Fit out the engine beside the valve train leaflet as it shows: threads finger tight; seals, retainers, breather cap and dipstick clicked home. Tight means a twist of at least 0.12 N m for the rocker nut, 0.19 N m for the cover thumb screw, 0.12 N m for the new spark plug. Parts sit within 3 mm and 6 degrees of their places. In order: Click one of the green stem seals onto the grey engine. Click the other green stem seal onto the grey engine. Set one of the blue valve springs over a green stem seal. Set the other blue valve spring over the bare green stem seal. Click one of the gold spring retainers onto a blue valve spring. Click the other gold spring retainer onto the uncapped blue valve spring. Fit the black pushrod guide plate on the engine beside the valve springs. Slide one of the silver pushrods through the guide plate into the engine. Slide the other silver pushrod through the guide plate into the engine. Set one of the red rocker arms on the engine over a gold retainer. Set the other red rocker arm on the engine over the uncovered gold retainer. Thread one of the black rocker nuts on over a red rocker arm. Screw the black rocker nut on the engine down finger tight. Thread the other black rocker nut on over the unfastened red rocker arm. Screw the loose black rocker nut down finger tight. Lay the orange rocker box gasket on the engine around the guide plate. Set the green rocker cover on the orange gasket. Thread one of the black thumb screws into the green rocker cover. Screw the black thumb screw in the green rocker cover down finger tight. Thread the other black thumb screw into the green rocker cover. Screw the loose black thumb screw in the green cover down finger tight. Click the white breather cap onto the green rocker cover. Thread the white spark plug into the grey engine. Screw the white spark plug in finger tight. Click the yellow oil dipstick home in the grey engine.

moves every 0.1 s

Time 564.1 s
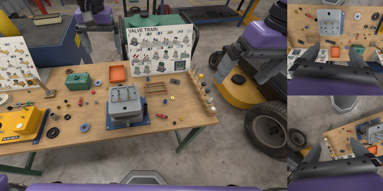C553 R561557307500600500400500501094e622535258 L466565348500600500400500501094e430509273

hold
R500497500 L500497500
R500491500e500491500 L500491500e500491500
R500482500e500482500 L500482500e500482500
R500473500e500473500 L500473500e500474500
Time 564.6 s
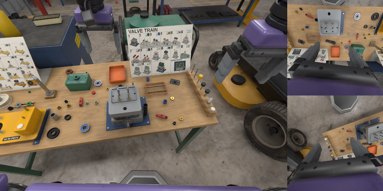C553 R561557307500600500400500501094e622535258 L466565348500600500400500501094e430508273

R500466499e498468499 L500466499e501471499
R500467499e499469499 L500467499e501471499
R500469500e499470500 L500469500e501471499
R500470500e500471500 L500470500e500471500
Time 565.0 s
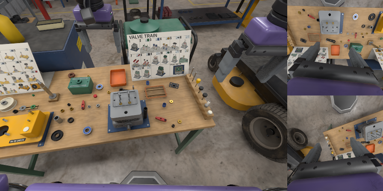C553 R561556307500600500400500501094e621534258 L466564348500600500400500501094e430508273

R500471500e500471500 L500471500e500471500
R500474500e501473500 L500474500e499472500
R500482500e502479501 L500482500e499476501
hold
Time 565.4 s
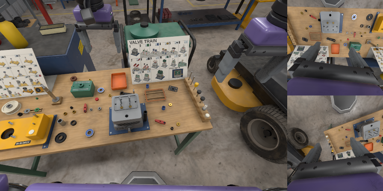C553 R561556307500600500400500501094e622534258 L466564348500600500400500501094e430508273

hold
hold
hold
hold
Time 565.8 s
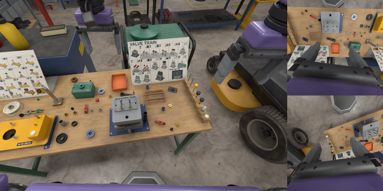C553 R561558307500600500400500501094e622535258 L466566348500600500400500501094e430509273

R499499499
hold
B500500503
B500500511
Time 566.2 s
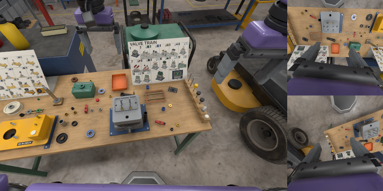C553 R561557307500600500400500501094e622535258 L466565348500600500400500501094e430509273

B500500523
L498500500 B500500535
B500500545
R498500501 B500500554
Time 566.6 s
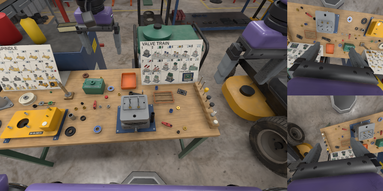C553 R561557307500600500400500501094e622535256 L466566348500600500400500501094e431509274

R498500501 L498500499 B500500563
B500500570
L498500499 B500500575
B500500579
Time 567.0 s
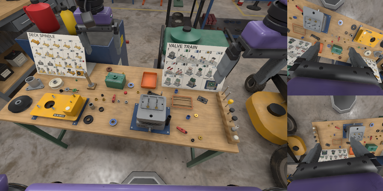C553 R561558307500600500400500501094e623535255 L466566348500600500400500501094e431508274

B500500582
B500500583
B500500582
B500500579
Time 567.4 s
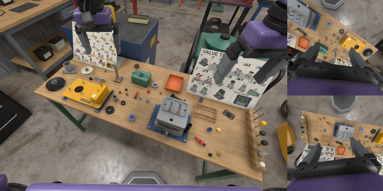C553 R561558307500600500400500501094e623535255 L466566348500600500400500501094e431508274

B500500575
B500500569
B500500562
L501499500 B500500553
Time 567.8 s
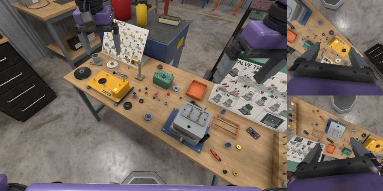C553 R561557307500600500400500501094e623535256 L466566348500600500400500501094e431508274

B500500544
B500500533
R501500499 L502500500 B500500522
R502500499 B500500510
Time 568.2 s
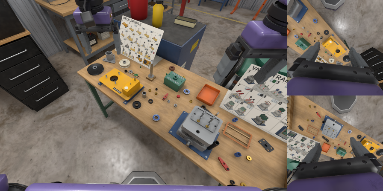C553 R561557307500600500400500501094e622535258 L466566348500600500400500501094e430508273

L502500500 B506500502
R502500499 B518500499
B533500499
B546500499
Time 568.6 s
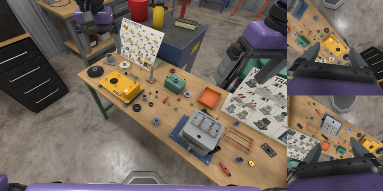C553 R561557307500600501400500501094e622535258 L466565349500600501400500501094e429509272

B556500499
B561500499
B561500499
B556500499
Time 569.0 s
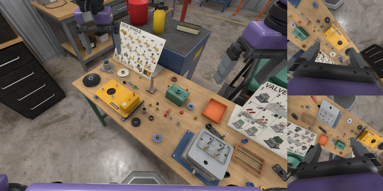C553 R561558306500600500400500501094e622535254 L466566348500600500400500501094e430508269

B548500500
B536500500
B521500500
L500498496 B507500498
